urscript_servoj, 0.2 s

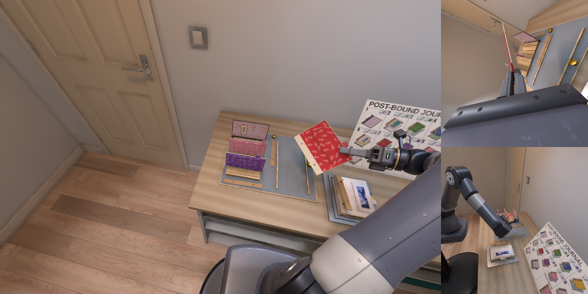R joints 44 50 76 60 99 -84, 498 -153 232, 29 91 -30, 56 -42 -71, 5. Torso joints 511. Base. Camera 16 169 731, 62 14 -77, 22 -97 0
servoj([0.7600, 0.8760, 1.3221, 1.0497, 1.7313, -1.4689])
rq_move(243)
set_torso([0.511])
set_base([0.000, 0.000, 0.0000])

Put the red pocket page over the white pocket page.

servoj([0.8508, 0.9247, 1.3226, 1.0655, 1.7641, -1.4029])
rq_move(255)
set_base([0.000, 0.000, 0.0001])
